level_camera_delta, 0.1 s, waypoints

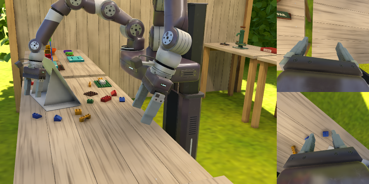R -483 415 1290, -10 97 -21, -92 -1 40, 56. L 18 300 792, -39 92 0, -25 -10 96, 94. Base. Camera 543, 1 29 96, 100 -3 0

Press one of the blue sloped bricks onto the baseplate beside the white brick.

R509542529515513494500 L500500500 B501500500
